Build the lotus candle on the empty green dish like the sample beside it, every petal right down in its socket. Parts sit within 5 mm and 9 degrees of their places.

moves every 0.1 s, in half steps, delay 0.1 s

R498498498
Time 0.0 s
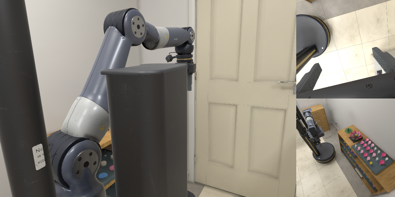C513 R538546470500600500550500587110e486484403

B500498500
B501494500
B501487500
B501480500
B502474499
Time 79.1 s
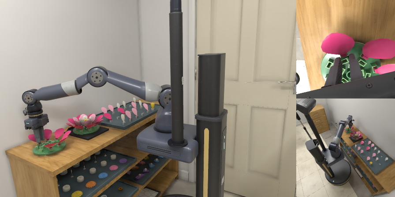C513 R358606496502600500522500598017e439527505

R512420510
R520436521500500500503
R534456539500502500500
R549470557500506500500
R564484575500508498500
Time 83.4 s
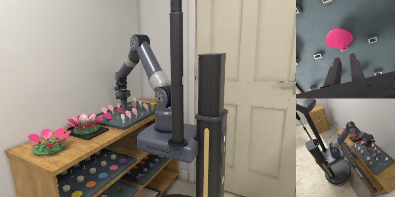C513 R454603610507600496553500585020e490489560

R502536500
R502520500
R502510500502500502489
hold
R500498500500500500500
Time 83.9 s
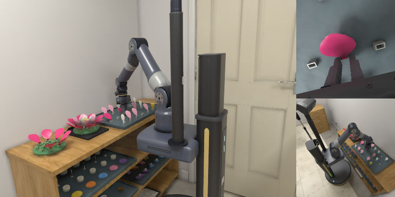C513 R454611610506600497552499585019e487493564

R500498500
R502498498
R502486498500500500497
R502470498500500500497
R500446500500500500497
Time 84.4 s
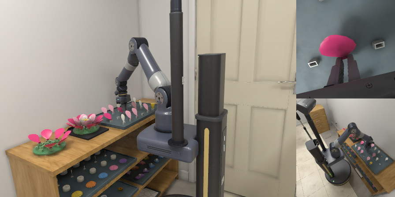C513 R454609610507600497553499585011e488493563

R500428498500500500497
R494416489500498502500
R486414478500496502500
R471430458500492500500
R456454438500486500500
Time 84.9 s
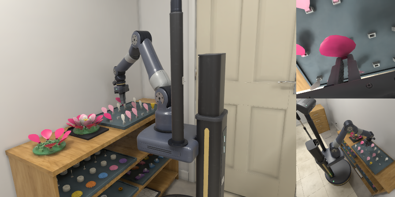C513 R452589607506600497551499586011e493485554

R438476417500478500500
R428490402500474502500
R423498397500474502500
R425498396498474502500
R425500396498474502500
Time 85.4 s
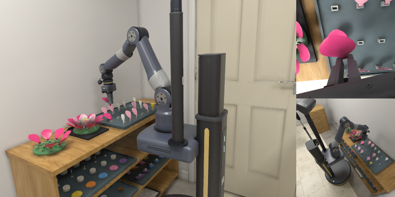C513 R433584583506600499531499595011e488481542

R423500395500474502500
R425500396500474502500
R423498397499472504500
R425498398499474504500
R423500397498474502500
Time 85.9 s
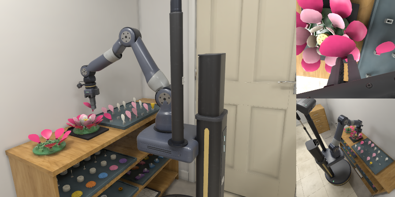C513 R411584554504600501506499600011e479482531

R423498397498472502500
R425498396498472502500
R425498396498474502500
R425500398498474502500
R425500398498474502500
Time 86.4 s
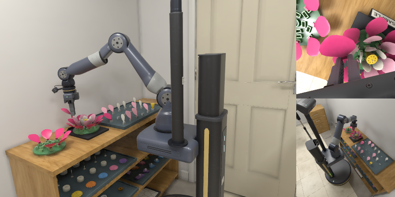C513 R390584526503600501481500598011e466489520

R425500398499474504500
R423504397499474504500
R425510398498474502500
R433524407498474502500
R443534422498478502500
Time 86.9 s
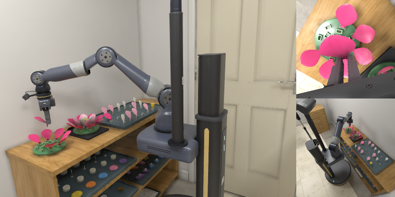C513 R367587495501600501455500589011e448510505

R459534444498484502500
R474528466498488502500
R489514483
R497502494
hold
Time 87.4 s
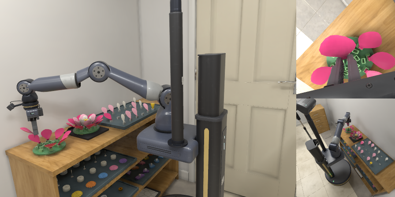C513 R360594486500600500447500585011e442522500

R502498502
R502502502
R502520502500500500500
R502540502502500498500
R502550500
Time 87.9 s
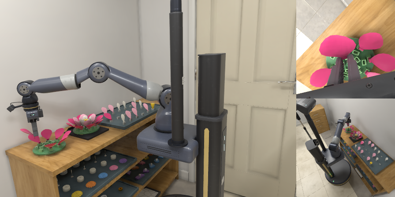C513 R360597486500600500447500585011e442522500

R502546500
R502530502
R502518502
R502512500
R502514500
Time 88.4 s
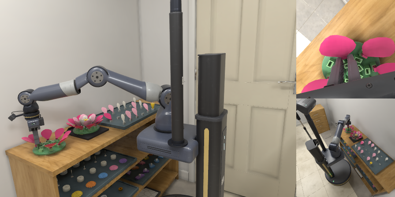C513 R360606486501600501447500585011e440527500

R502516500
R502518502
R502516502
R502514502
hold
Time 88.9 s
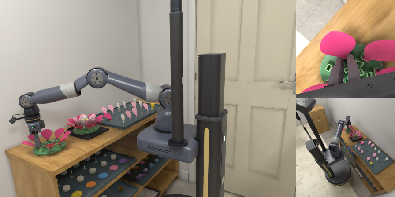C513 R360610486501600501447500585011e440529500

hold
hold
R502508502
R504510501
R504512501
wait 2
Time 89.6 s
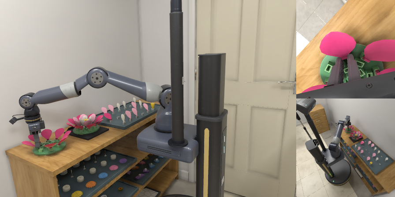C513 R360610486500600501447500585011e440529500

hold
R504514501
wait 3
R502506500
R500500500500500500505
R500498500
hold
hold
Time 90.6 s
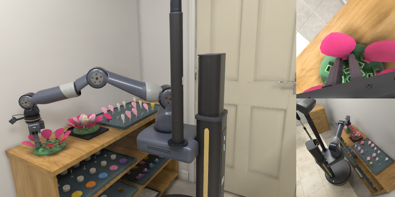C513 R359610486500600501447500585016e440529500

R502496500
R502482500
R502460502
R502434502
R504418501
R509420509
